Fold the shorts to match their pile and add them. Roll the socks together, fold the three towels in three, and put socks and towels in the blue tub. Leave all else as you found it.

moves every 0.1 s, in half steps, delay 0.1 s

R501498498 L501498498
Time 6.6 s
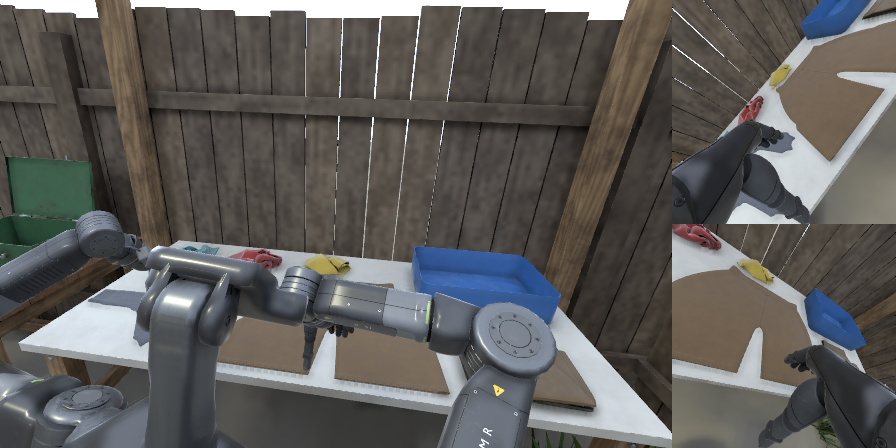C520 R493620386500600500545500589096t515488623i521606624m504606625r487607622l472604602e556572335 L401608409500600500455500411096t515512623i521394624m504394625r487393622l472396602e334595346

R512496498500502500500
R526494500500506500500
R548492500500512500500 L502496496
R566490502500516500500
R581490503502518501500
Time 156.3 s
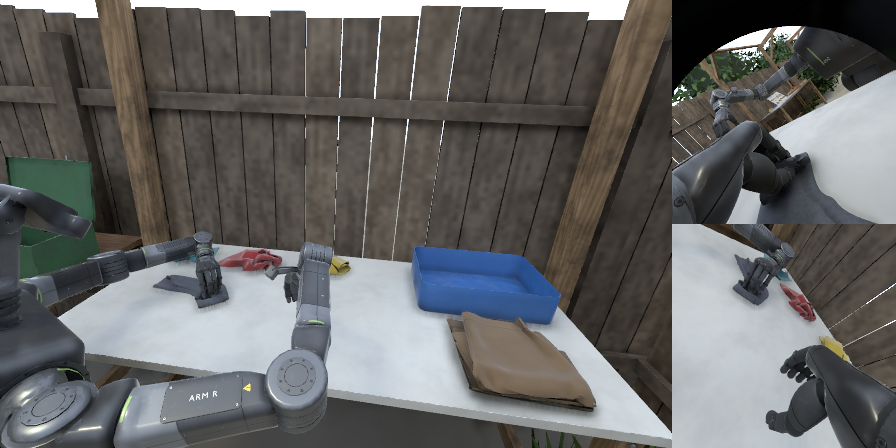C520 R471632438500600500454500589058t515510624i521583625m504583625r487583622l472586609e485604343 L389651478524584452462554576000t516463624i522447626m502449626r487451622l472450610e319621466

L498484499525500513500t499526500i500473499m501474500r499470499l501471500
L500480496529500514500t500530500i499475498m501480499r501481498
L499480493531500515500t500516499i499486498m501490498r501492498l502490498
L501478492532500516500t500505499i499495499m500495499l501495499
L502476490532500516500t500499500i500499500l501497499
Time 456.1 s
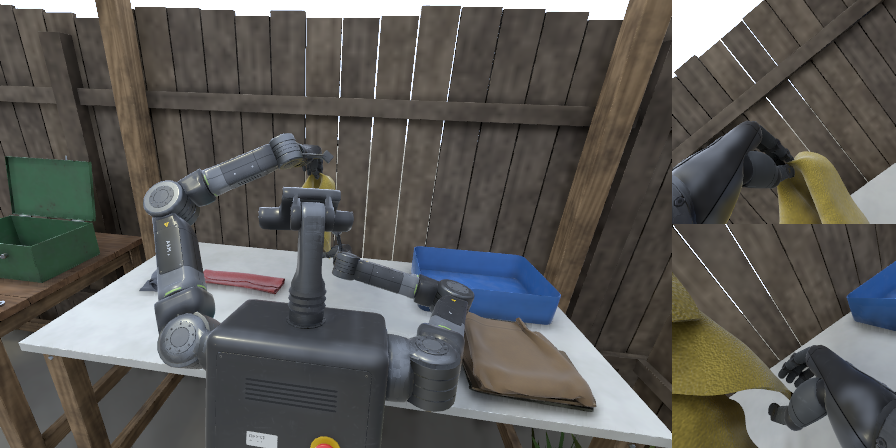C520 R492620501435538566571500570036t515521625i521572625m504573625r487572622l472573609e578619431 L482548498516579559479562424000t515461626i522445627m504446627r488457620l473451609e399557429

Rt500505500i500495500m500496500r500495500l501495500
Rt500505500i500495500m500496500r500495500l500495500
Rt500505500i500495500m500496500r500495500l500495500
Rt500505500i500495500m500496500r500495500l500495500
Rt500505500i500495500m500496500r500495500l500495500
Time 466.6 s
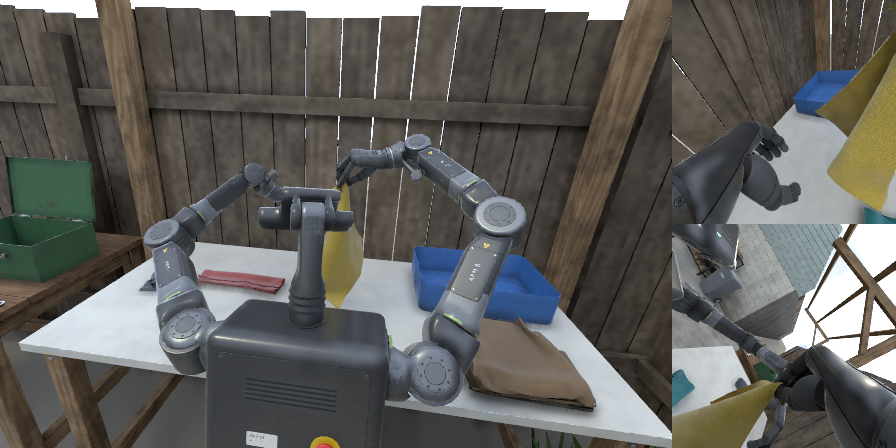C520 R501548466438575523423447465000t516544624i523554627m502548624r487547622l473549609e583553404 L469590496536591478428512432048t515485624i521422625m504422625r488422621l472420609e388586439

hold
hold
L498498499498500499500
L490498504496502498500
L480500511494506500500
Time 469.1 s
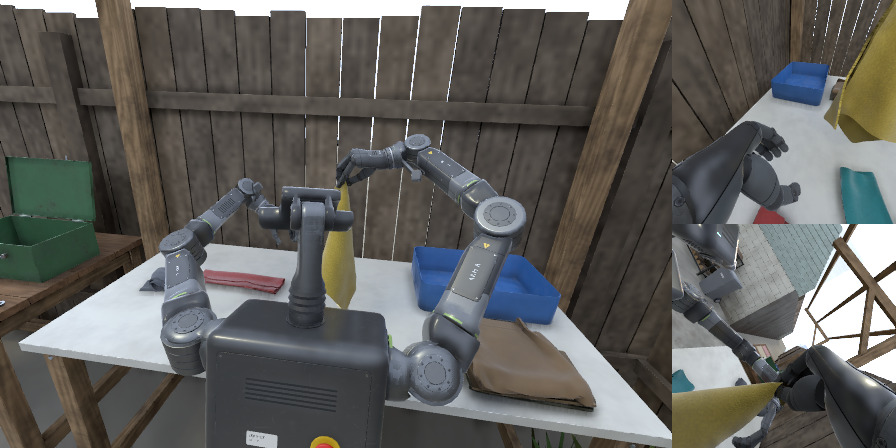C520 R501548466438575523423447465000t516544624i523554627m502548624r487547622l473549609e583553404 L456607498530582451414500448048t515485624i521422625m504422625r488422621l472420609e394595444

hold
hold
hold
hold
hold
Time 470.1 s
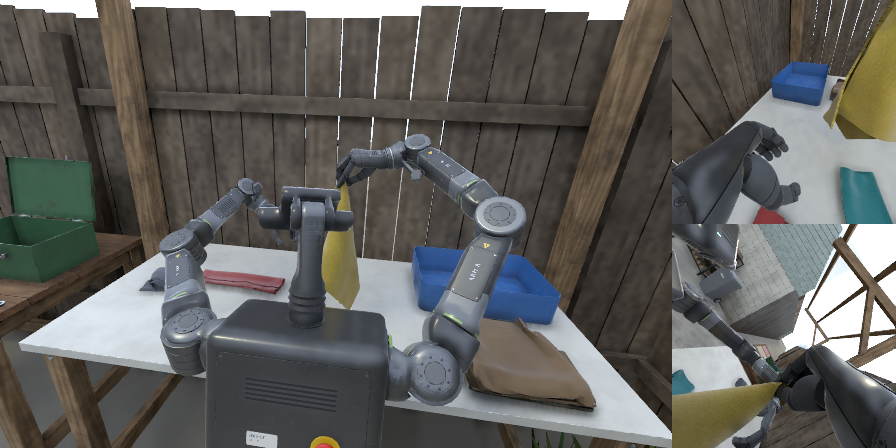C520 R501548466438575523423447465000t516544624i523554627m502548624r487547622l473549609e583553404 L456607498529582451414500448048t515485624i521422625m504422625r488422621l472420609e394595444

hold
hold
hold
hold
hold
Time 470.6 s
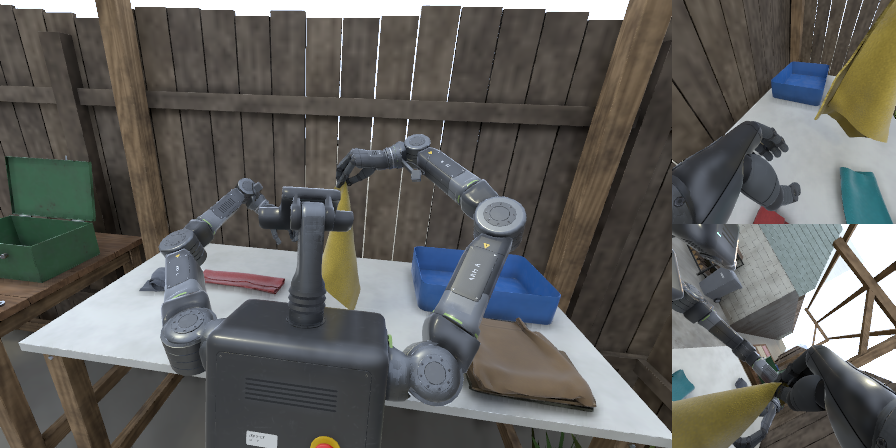C520 R501548466438575523423447465000t516544624i523554627m502548624r487547622l473549609e583553404 L456607498530582451414500448048t515485624i521422625m504422625r488422621l472420609e394595444

hold
hold
hold
hold
hold
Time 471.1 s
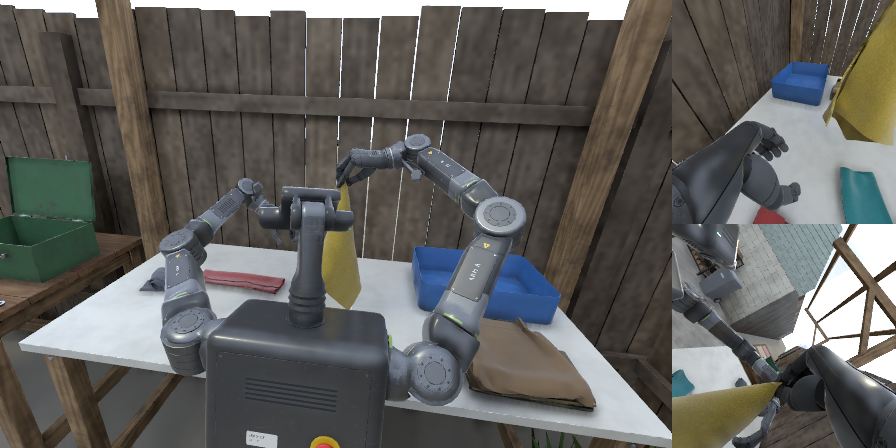C520 R501548466438575523423447465000t516544624i523554627m502548624r487547622l473549609e583553404 L456607498530582451414500448048t515485624i521422625m504422625r488422621l472420609e394595444

hold
hold
hold
hold
hold
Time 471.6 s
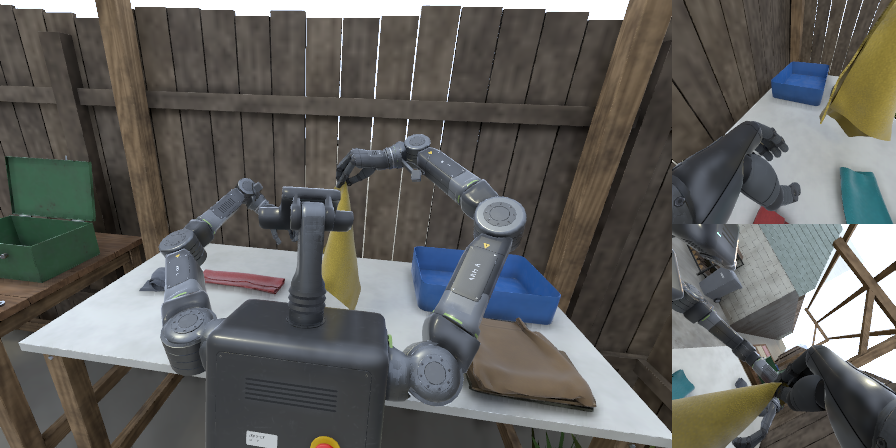C520 R501548466438575523423447465000t516544624i523554627m502548624r487547622l473549609e583553404 L456607498530582451414500448048t515485624i521422625m504422625r488422621l472420609e394595444

hold
hold
hold
hold
hold
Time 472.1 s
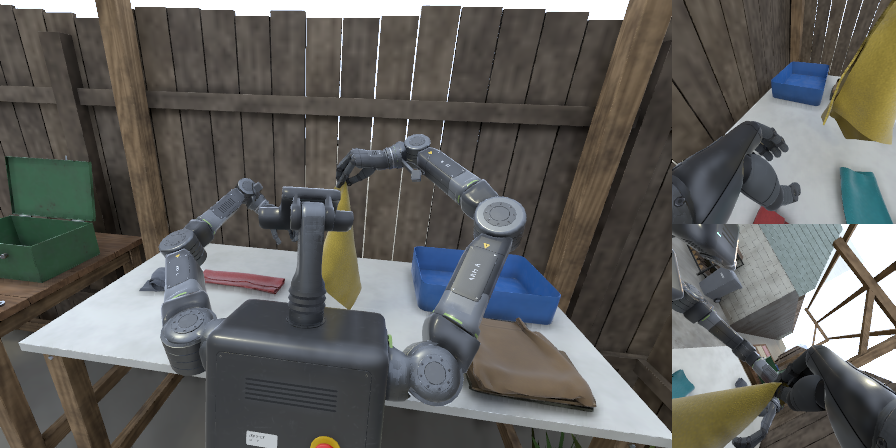C520 R501548466438575523423447465000t516544624i523554627m502548624r487547622l473549609e583553404 L456607498530582451414500448048t515485624i521422625m504422625r488422621l472420609e394595444

hold
hold
hold
hold
hold
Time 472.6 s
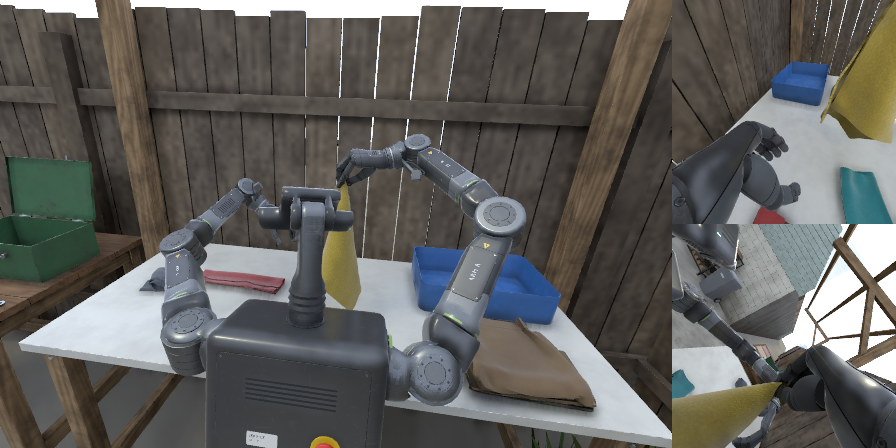C520 R501548466438575523423447465000t516544624i523554627m502548624r487547622l473549609e583553404 L456607498529582451414500448048t515485624i521422625m504422625r488422621l472420609e394595444

hold
hold
hold
hold
hold
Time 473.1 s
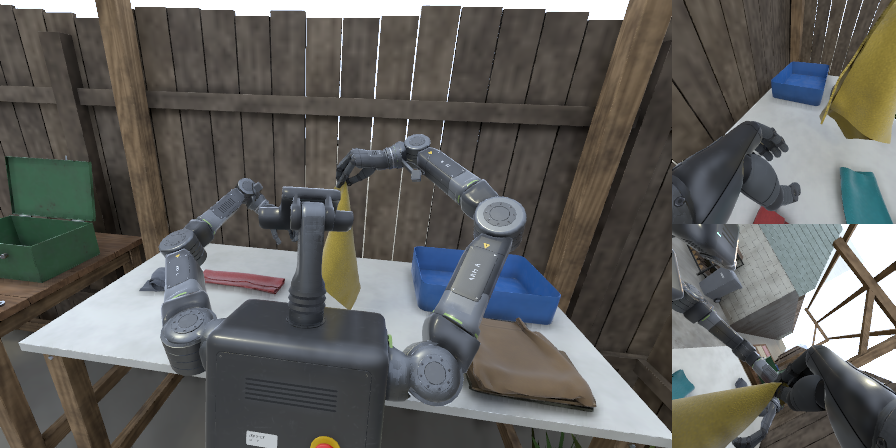C520 R501548466438575523423447465000t516544624i523554627m502548624r487547622l473549609e583553404 L456607498530582451414500448048t515485624i521422625m504422625r488422621l472420609e394595444

hold
hold
hold
hold
hold
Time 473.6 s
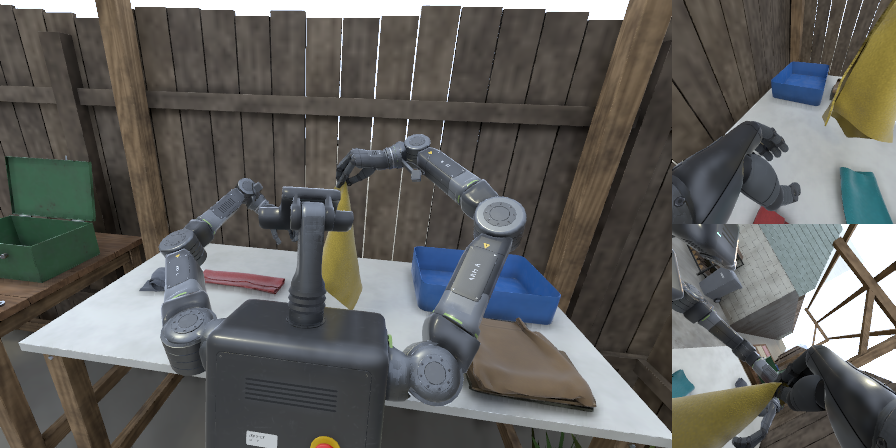C520 R501548466438575523423447465000t516544624i523554627m502548624r487547622l473549609e583553404 L456607498530582451414500448048t515485624i521422625m504422625r488422621l472420609e394595444

hold
hold
hold
hold
hold
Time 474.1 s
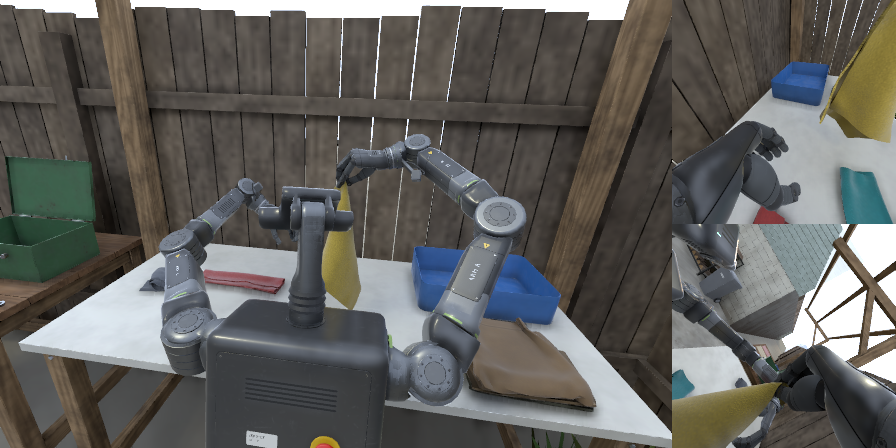C520 R501548466438575523423447465000t516544624i523554627m502548624r487547622l473549609e583553404 L456607498529582451414500448048t515485624i521422625m504422625r488422621l472420609e394595444

hold
hold
hold
hold
hold
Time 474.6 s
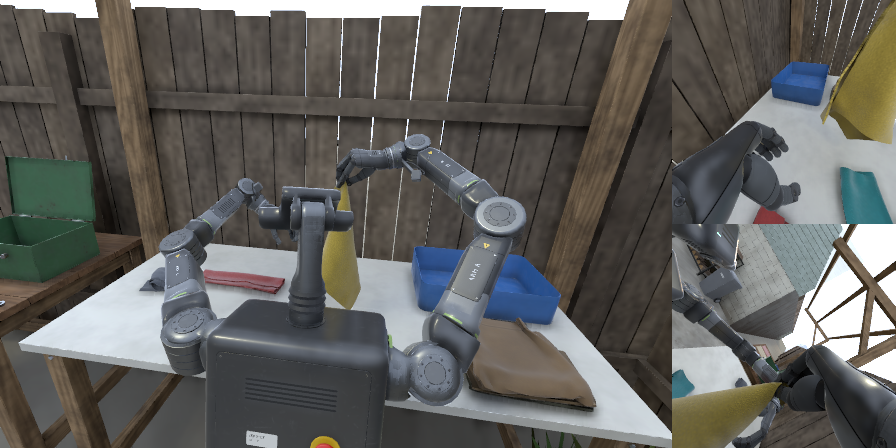C520 R501548466438575523423447465000t516544624i523554627m502548624r487547622l473549609e583553404 L456607498530582451414500448048t515485624i521422625m504422625r488422621l472420609e394595444

hold
hold
hold
hold
hold
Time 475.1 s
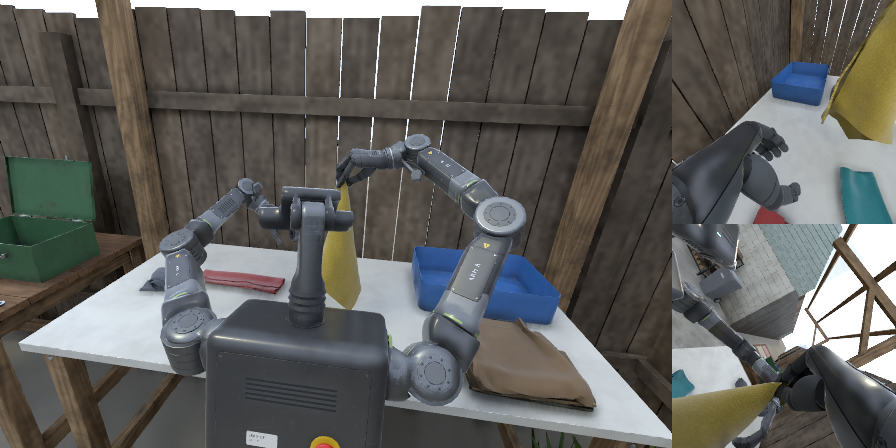C520 R501548466438575523423447465000t516544624i523554627m502548624r487547622l473549609e583553404 L456607498530582451414500448048t515485624i521422625m504422625r488422621l472420609e394595444

hold
hold
hold
hold
hold
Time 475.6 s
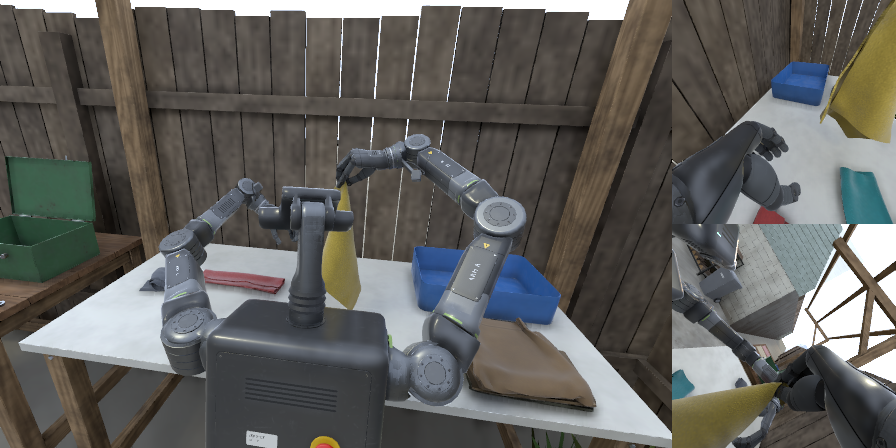C520 R501548466438575523423447465000t516544624i523554627m502548624r487547622l473549609e583553404 L456607498530582451414500448048t515485624i521422625m504422625r488422621l472420609e394595444

hold
hold
hold
hold
hold
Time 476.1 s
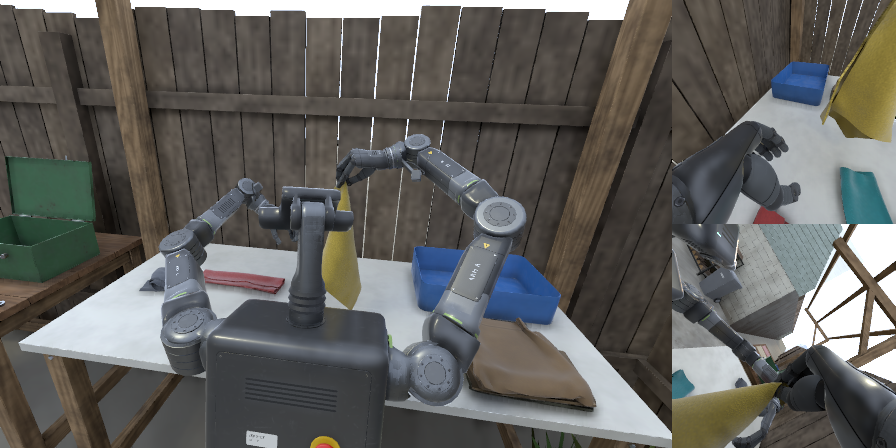C520 R501548466438575523423447465000t516544624i523554627m502548624r487547622l473549609e583553404 L456607498530582451414500448048t515485624i521422625m504422625r488422621l472420609e394595444

hold
hold
hold
hold
hold
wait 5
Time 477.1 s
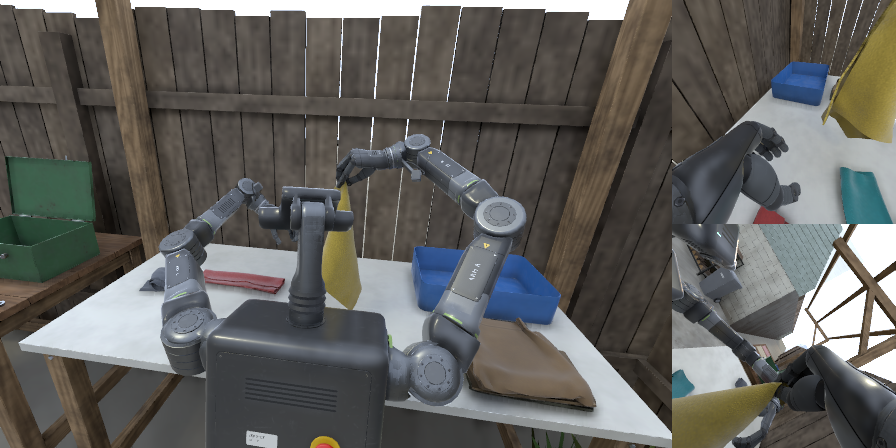C520 R501548466438575523423447465000t516544624i523554627m502548624r487547622l473549609e583553404 L456607498530582451414500448048t515485624i521422625m504422625r488422621l472420609e394595444

hold
hold
hold
hold
hold
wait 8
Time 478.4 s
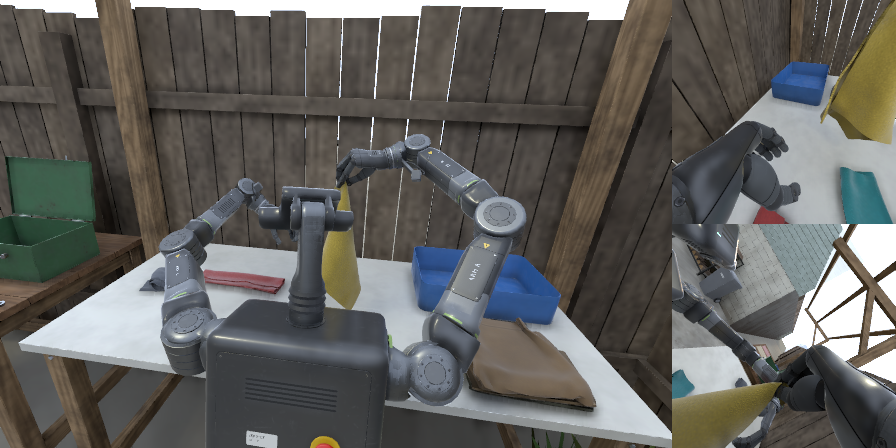C520 R501548466438575523423447465000t516544624i523554627m502548624r487547622l473549609e583553404 L456607498529582451414500448048t515485624i521422625m504422625r488422621l472420609e394595444

hold
hold
hold
hold
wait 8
L502494494499496497500
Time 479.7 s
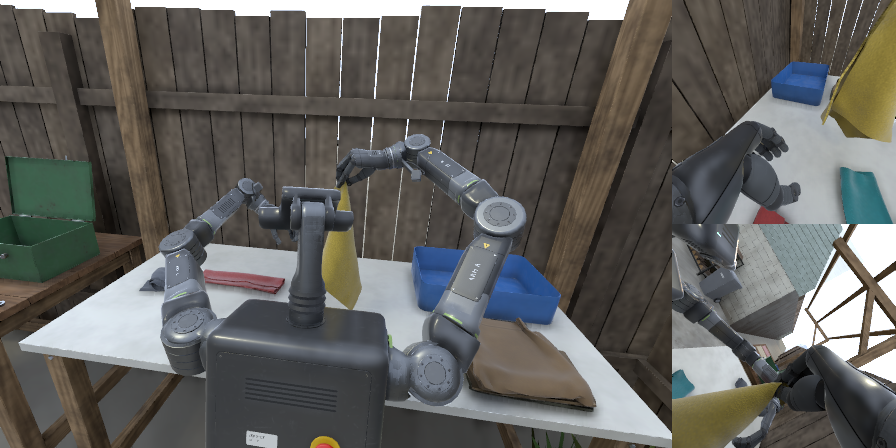C520 R501548466438575523423447465000t516544624i523554627m502548624r487547622l473549609e583553404 L456607498530582451414500448048t515485624i521422625m504422625r488422621l472420609e394595444

L506492492497492497500
L509488489496484494500
L514486486494480493500
L515486485493476491500
L520488484493474491500
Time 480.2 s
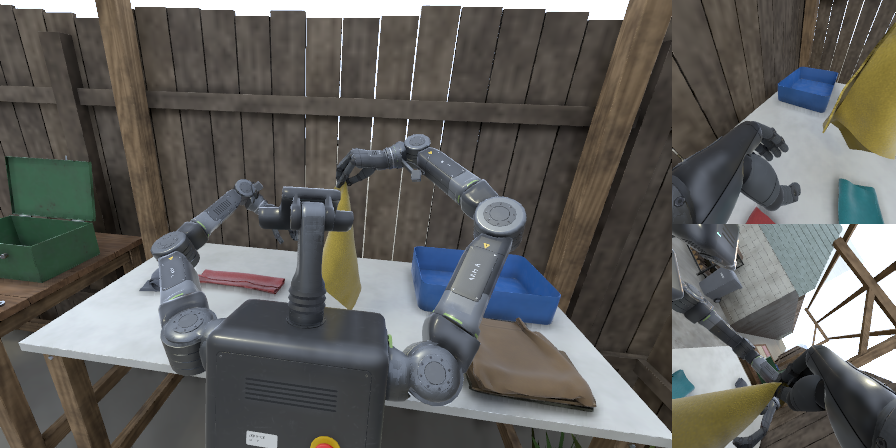C520 R501548466438575523423447465000t516544624i523554627m502548624r487547622l473549609e583553404 L459604496540578453422502437048t515485624i521422625m504422625r488422621l472420609e388596441

L521488485493472491500
L524490484493472491500
L525492482493474491500
L527494481493474491500
L529494482493474491500e474498478
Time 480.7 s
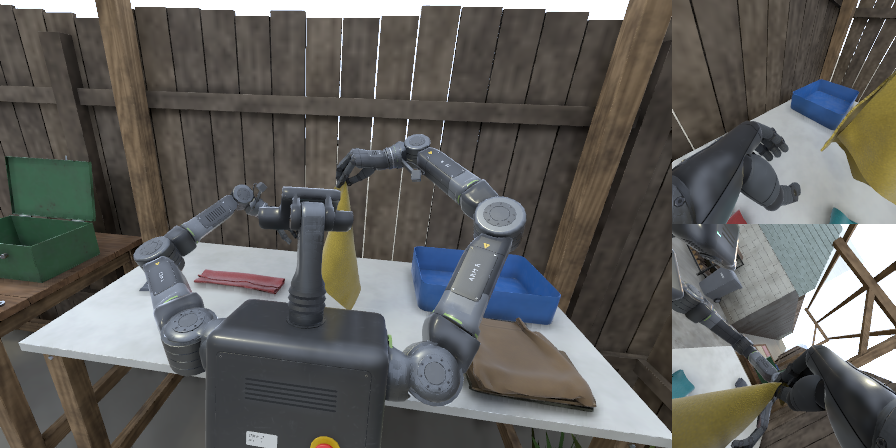C520 R501548466438575523423447465000t516544624i523554627m502548624r487547622l473549609e583553404 L466602493557572459439503421048t515485624i521422625m504422625r488422621l472420609e380598435

L529496482493472491500e476494479
L531496483493472491500
L532496481493472491500
L534498482493474491500
L534498482493474491500
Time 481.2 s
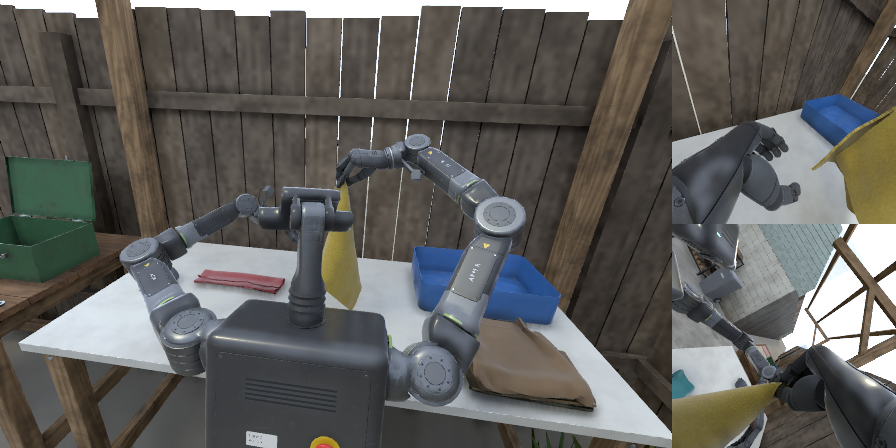C520 R501548466438575523423447465000t516544624i523554627m502548624r487547622l473549609e583553404 L474601489571564470460502408048t515485624i521422625m504422625r488422621l472420609e375597431

L536500482493476491500
L536500480495478491500
L541504480
L543510481e513486510
L544518482
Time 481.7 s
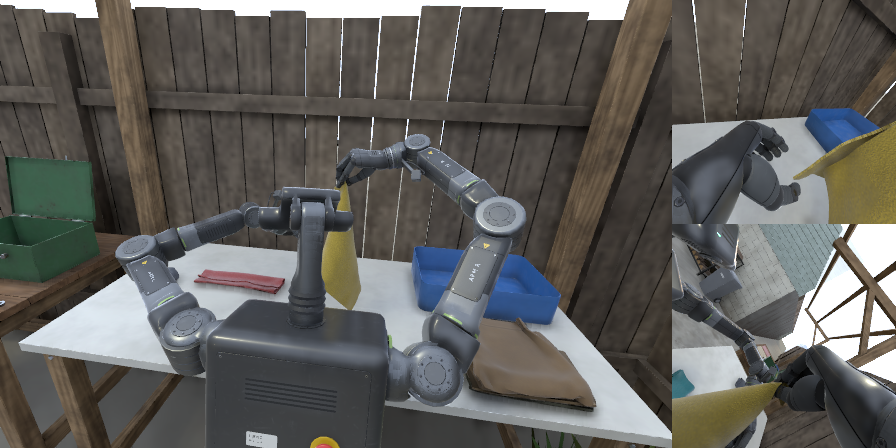C520 R501548466438575523423447465000t516544624i523554627m502548624r487547622l473549609e583553404 L483602486578559479473500404048t515485624i521422625m504422625r488422621l472420609e374594430

L544520484
L536518487
L526512489
L514506493
hold
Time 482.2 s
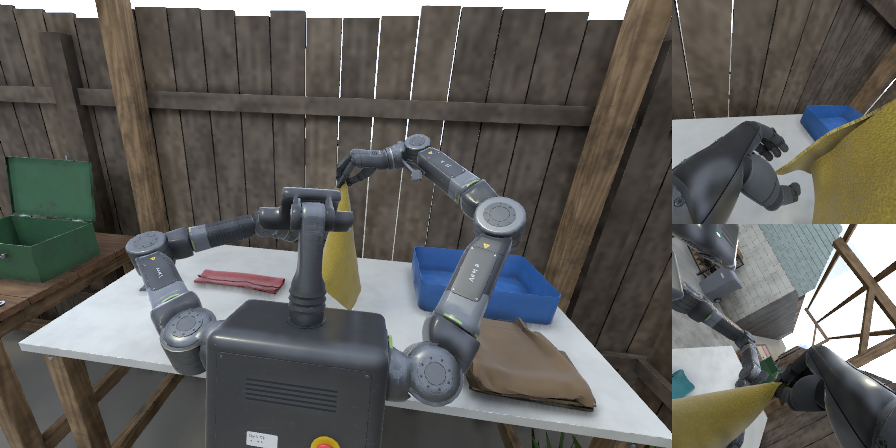C520 R501548466438575523423447465000t516544624i523554627m502548624r487547622l473549609e583553404 L492607483578559479473500404048t515485624i521422625m504422625r488422621l472420609e378593433

hold
hold
R501498498
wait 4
Lt500495500i500505500m500505500r500504500l500506500
hold
Lm500505500r500504500l500505500
Lt500496500i500504500m500505500r500504500l500505500
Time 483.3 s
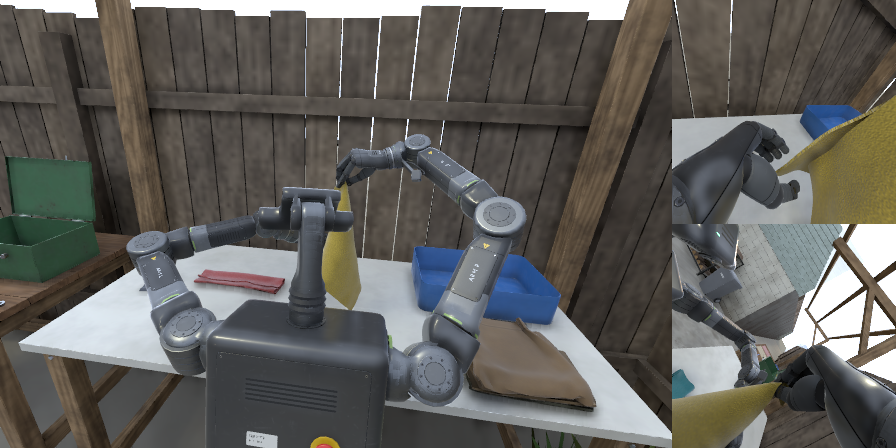C520 R501548466438575523423447465000t516544624i523554627m502548624r487547622l473549609e583554404 L492607483578559479473500404039t515481624i521426625m504426625r488425621l472425609e378593433

Li500504500m500505500r500504500l500505500
Lt500497500i500504500m500505500r500504500l500505500
Lt500497500i500504500m500505500r500504500l500505500
Lt500497500i500504500m500505500r499504500l500505500
Lt500497500i500504500m500505500r499504500l500505500
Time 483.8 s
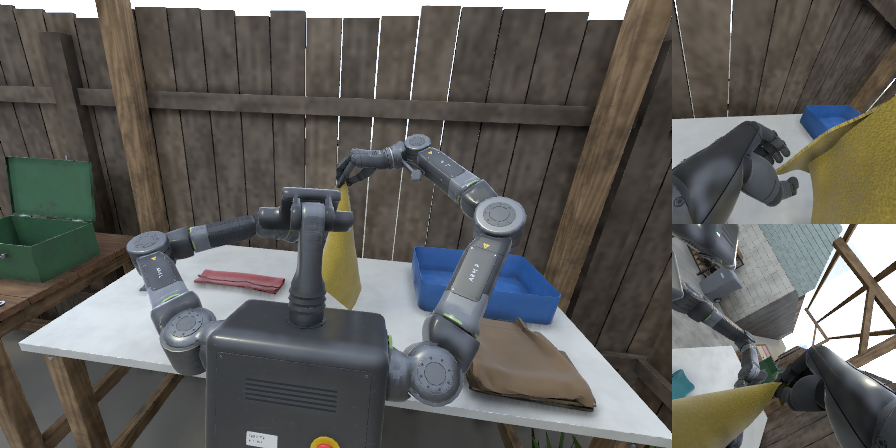C520 R501548466438575523423447465000t516544624i523554627m502548624r487547622l473549609e583554404 L492607483578559479473500404027t515476624i521433625m504435625r488432621l472433609e378593433

Lt500496500i500504500m500505500r500504500l501505500
Li500504500m500505500r500504500l501505500
Lt500496500i500504500m500505500r500504500l500505500
Lt500496500i500504500m500506500r500504500l500505500
Lt499496500i500505500m500506500r500504500l500505500
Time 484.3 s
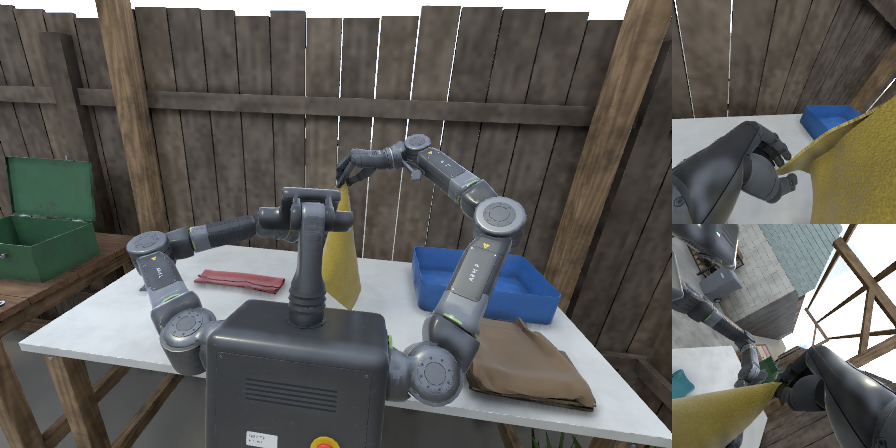C520 R501548466438575523423447465000t516544624i523554627m502548624r487547622l473549609e583554404 L492607483578559479473500404017t516472624i521438625m504442626r487437621l472440609e378593433

Lt499496500i500505500m500506500r500504500l500505500
Lt500496500i500505500m500505499r500504500l500505500
Lt500496500i500505500m500506499r500504500l500505500
Lt500496500i500505500m500505500r500505500l500505500
Lt500496500i500505500m500504500r500505500
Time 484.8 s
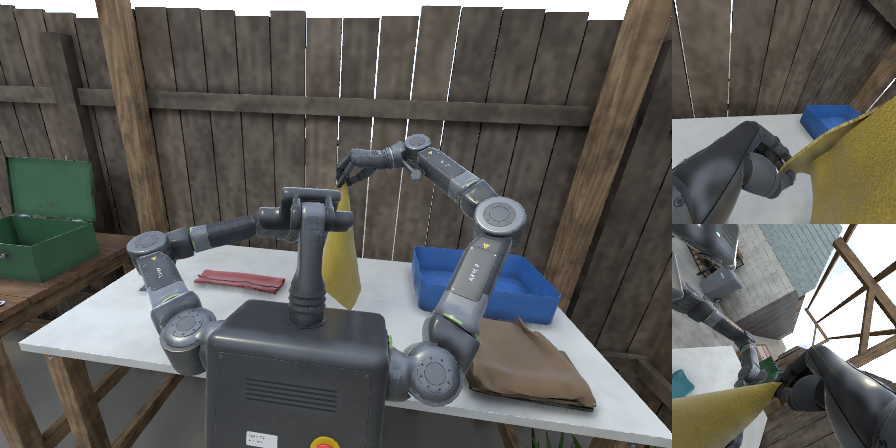C520 R501548466438575523423447465000t516544624i523554627m502548624r487547622l473549609e583554404 L492607483578559479473500404002t515466624i521446626m504451625r487444621l472449609e378593433

Lt500495500i500506499r500505500
Lt500494500i500506499r500505500
Lt500492499r500505500
Lt501490497i500505498m501504498r500504500
Lt502479493i499511496m501507497
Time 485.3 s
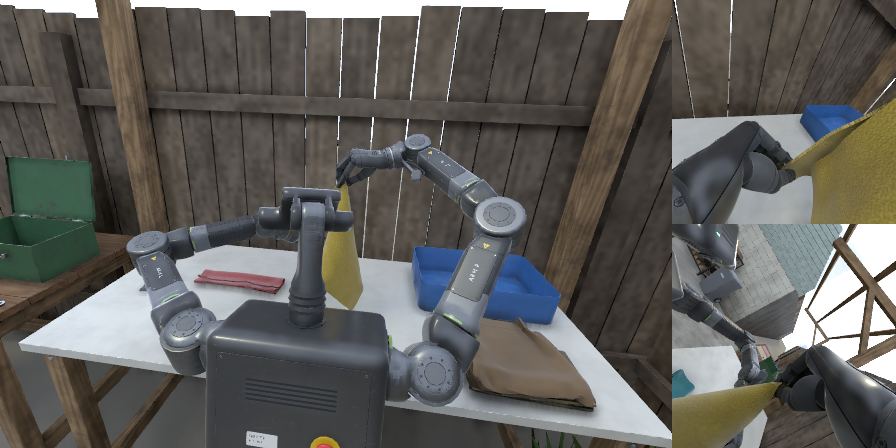C520 R501548466438575523423447465000t516544624i523554627m502548624r487547622l473549609e583554404 L492607483578559479473500404000t515465626i521450626m503451626r487451622l472451609e378593433

Lt503469487i498516493m501510495
Lt503467485i498516492
hold
hold
Li498518492
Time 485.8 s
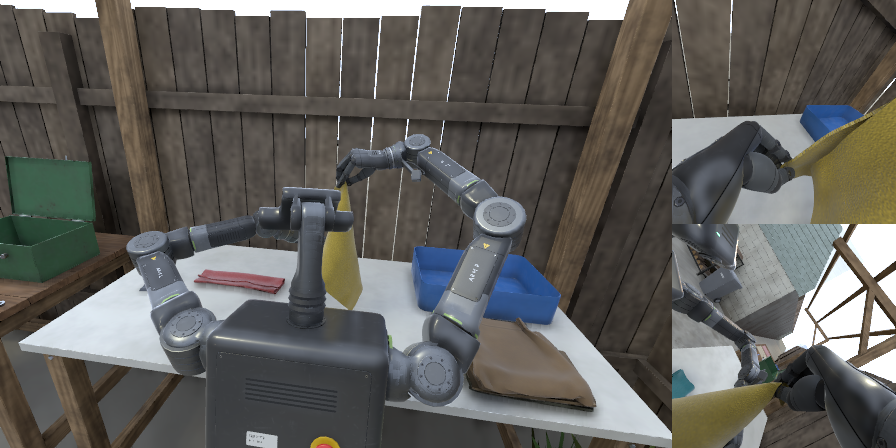C520 R501548466438575523423447465000t516544624i523554627m502548624r487547622l473549609e583554404 L492607483578559479473500404000t515462625i520449626m502453626r487453622l472451609e378593433

hold
hold
hold
hold
hold
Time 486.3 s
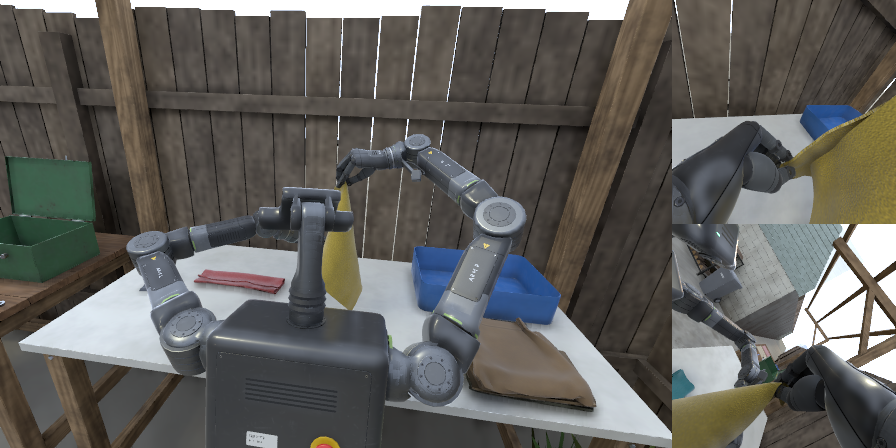C520 R501548466438575523423447465000t516544624i523554627m502548624r487547622l473549609e583554404 L492607483578559479473500404000t517462625i524449626m502453626r487453621l472451609e378593433

hold
hold
hold
hold
hold
hold
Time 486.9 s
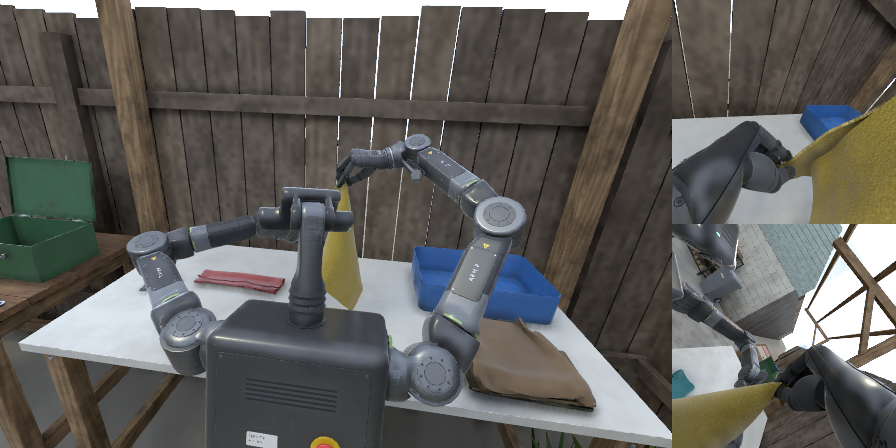C520 R501548466438575523423447465000t516544624i523554627m502548624r487547622l473549609e583554404 L492607483578559479473500404000t517462625i524449626m502453626r487453621l472451609e378593433

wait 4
R504496500500502504500 L498494499502500501500
R511496505501504509500 L497492503503500503500
R517496511503508514500 L492488508508498506500
R522496516504510517500 L491488511510500508500
R525496517505512519500 L488484512511500509500
R528496520503514523500 L488482514513500510500
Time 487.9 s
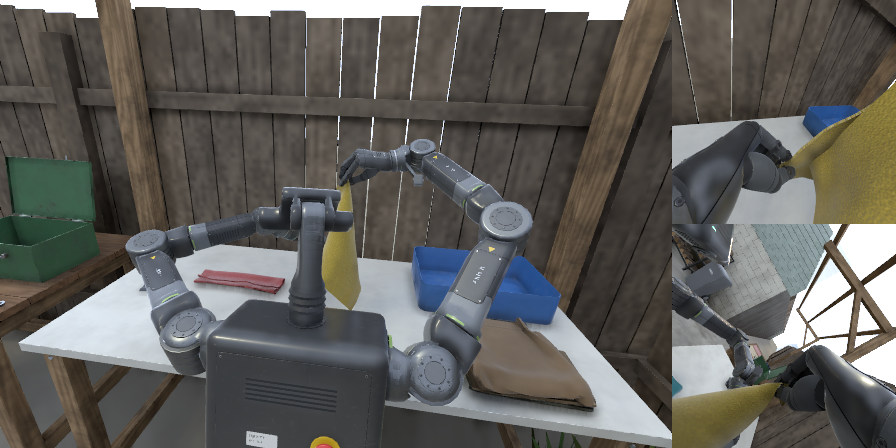C520 R504548469433569527426441468000t516544624i523554627m502548624r487547622l473549609e587556404 L490606484576563482474504404000t517461625i524449626m502453626r487453621l472451609e378592433

R528496522503516523500 L488482514515500511500
R528498522502516520500 L487482516514500512500
R526500522503516519500 L487482516514498512500
R524500521503516519500 L487484516515498511500
R524502521501516518500 L489484515515500511500
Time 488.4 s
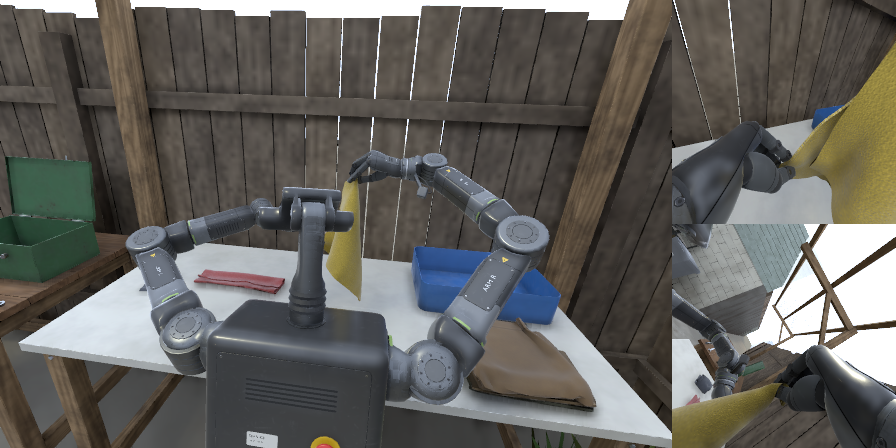C520 R511547476426554539435428476000t516544624i523554627m502548624r487547622l473549609e597565402 L486602490568572491473513405000t517461625i524449626m502453626r487453621l472451609e379588433

R521502522501518518500 L489482517513500510500
R521504522502518516500 L490482518513500510500
R521502522500518515500 L490484518512500512500e506484500
R519502521499518513500 L491484516514500512500
R519502521500518511500 L491484516515500511500
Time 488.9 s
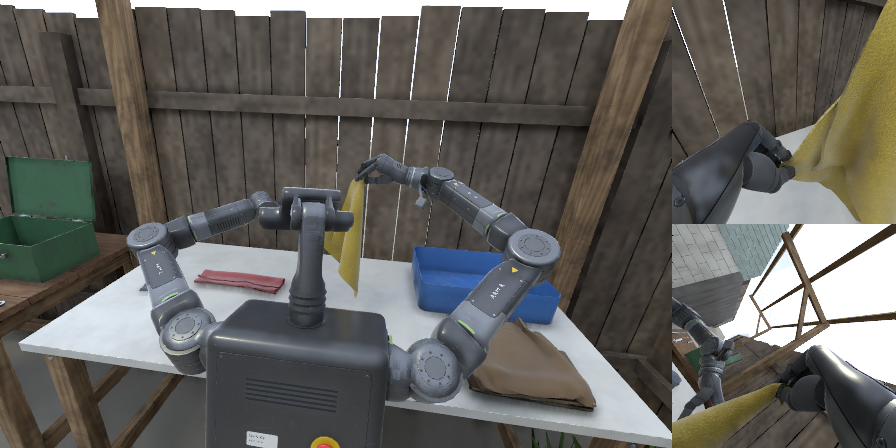C520 R516548482425544550442420484000t516544624i523554627m502548624r487547622l473549609e601570400 L484599495562578499472521406000t517461625i524449626m502453626r487453621l472451609e380586433

R517504522500520511500 L492486518515498511500
R516506524500520511500 L492486520515498511500
R515506521501520509500 L494486519513500510500
R517506522499520508500 L494486519513500510500
R515504521497520507500 L494484519514500512500
